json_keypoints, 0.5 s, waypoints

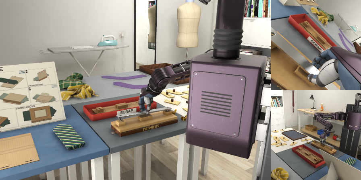R 432 -310 68, -1 0 -100, 86 -50 0, 19, tips 13 24 104, 20 55 105, 5 55 106, -9 36 47, -18 35 43. Base. Camera -64 623 485, 49 -83 -29, -86 -51 0
{"arm": {"points": [432.5, -309.7, 187.7, 415.1, -300.5, 67.7, 448.6, -320.0, 67.6], "thumb": [12.8, 23.5, 104.2], "index": [20.0, 54.9, 104.9], "middle": [5.4, 54.8, 105.8], "ring": [-8.9, 35.9, 47.2], "little": [-18.5, 35.0, 43.1]}, "base": [0.0, 0.0, 0.000]}

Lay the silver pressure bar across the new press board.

{"arm": {"points": [432.2, -310.1, 183.6, 421.4, -304.7, 63.6, 441.9, -316.6, 63.6], "thumb": [14.4, 43.5, 97.2], "index": [18.7, 45.3, 101.9], "middle": [4.8, 43.5, 101.2], "ring": [-9.1, 36.1, 47.0], "little": [-18.2, 35.0, 43.1]}, "base": [0.1, -0.1, 0.000]}
